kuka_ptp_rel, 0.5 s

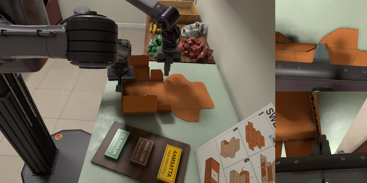R joints 101 21 -126 109 -29 1 86, 401 52 49, 1 46 -89, -100 1 0, 3. L joints 94 11 -122 53 -61 26 46, 624 120 43, 0 -11 -99, 100 -1 0, 0. Torso joints 734. Base. Camera 421 -657 641, 6 73 -68, 100 -6 1

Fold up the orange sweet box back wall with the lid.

R: PTP_REL {A1 -1.07, A2 -0.40, A3 -0.39, A4 -0.70, A5 0.49, A6 -0.73, A7 -0.78}
R: GRIP(0.1)
L: PTP_REL {A1 2.83, A2 5.88, A3 3.34, A4 12.87, A5 -1.40, A6 -6.40, A7 4.81}
L: GRIP(0.4)
SET_base({forward 0.2, left -0.3, turn_left -0.01})
